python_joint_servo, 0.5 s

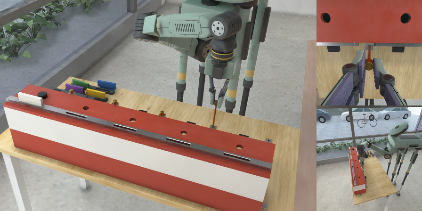R joints 16 117 -73 87 -62 106 -114, 632 276 1073, -1 1 -100, 22 -98 -2, 11. Torso joints 607. Base. Camera 1514 627 1679, -69 -45 -56, -55 83 2
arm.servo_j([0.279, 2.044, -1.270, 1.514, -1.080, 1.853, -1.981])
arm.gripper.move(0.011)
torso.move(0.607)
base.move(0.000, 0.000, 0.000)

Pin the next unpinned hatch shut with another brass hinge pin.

arm.servo_j([0.311, 1.956, -1.328, 1.649, -1.148, 1.754, -1.937])
arm.gripper.move(0.000)
